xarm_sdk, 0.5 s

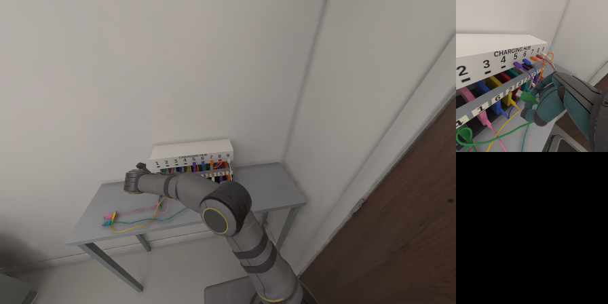R 528 268 1042, 49 11 -86, 26 -97 2, 5, tips 15 26 90, 15 50 92, 5 38 52. Base. Camera 25 142 1542, 79 -17 -59, -21 -98 0
arm.set_servo_cartesian([527.9, 267.5, 1042.1, 178.4, -30.1, 15.7])
arm.set_gripper_position(56)
arm.move_thumb(14.9, 26.1, 90.1)
arm.move_index(15.0, 50.1, 91.9)
arm.move_middle(5.4, 37.9, 52.4)
base.move(0.0, 0.0, 0.0)

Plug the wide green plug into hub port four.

arm.set_servo_cartesian([528.9, 259.9, 1043.3, 178.3, -30.2, 13.3])
arm.set_gripper_position(0)
arm.move_thumb(15.5, 32.0, 87.8)
arm.move_index(16.1, 43.5, 88.7)
arm.move_middle(5.5, 38.0, 52.3)
